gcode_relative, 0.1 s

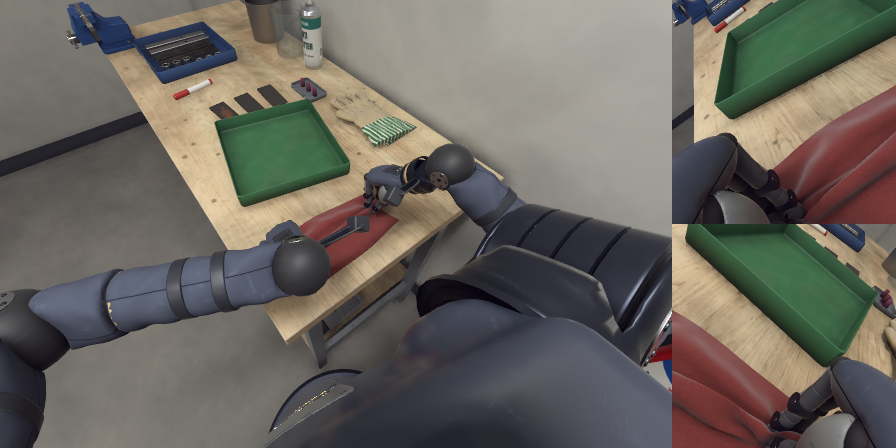R 372 -350 16, 4 11 -99, 100 2 4, 0, tips 17 42 125, 23 52 126, 6 50 125, -13 47 122, -28 49 109. L 369 -152 16, 4 -13 -99, -100 7 -4, 0, tips 15 -39 125, 22 -50 126, 3 -47 124, -12 -47 122, -28 -88 110. Camera 106 -43 527, 45 -34 -82, -61 -80 0

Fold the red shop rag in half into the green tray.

T1 G91 G1 X0.1 Y0.4 Z5.0
T2 G91 G1 X0.0 Y0.0 Z5.0
